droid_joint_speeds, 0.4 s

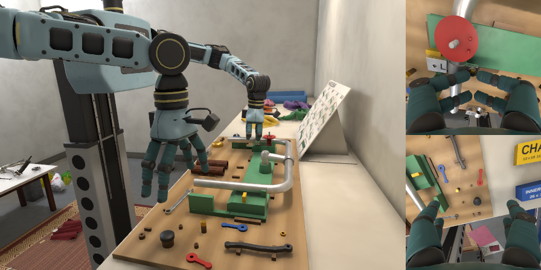R joints 80 83 -92 115 -96 80 -42, 397 -376 164, -1 0 -100, -26 -96 0, 112, tips 19 -66 131, 19 66 131, -19 66 131, -19 -66 131. L joints 75 39 -100 88 -96 74 -30, 471 165 72, -10 -1 -100, 16 -99 -1, 8, tips 19 12 109, 19 -12 109, -19 -9 108, -19 9 108. Torso joints 748. Base. Camera 585 -776 364, -31 91 -26, 95 30 -6

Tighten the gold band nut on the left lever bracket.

[0.00, 0.00, 0.00, 0.00, 0.00, 0.00, 0.00, 0.00, 0.000, 0.000, 0.000, 0.000, 0.000, 0.000, 0.000, 0.000, 0.000, 0.000, 0.000, 0.000, -0.12, 0.05, 0.16, 0.02, -0.08, -0.15, 2.14, 0.93, 0.000, 0.000, 0.000, 0.000, 0.003, 0.000, 0.000, -0.001, 0.002, 0.000, 0.004, 0.003, 0.000, 0.000, 0.000, 0.000]
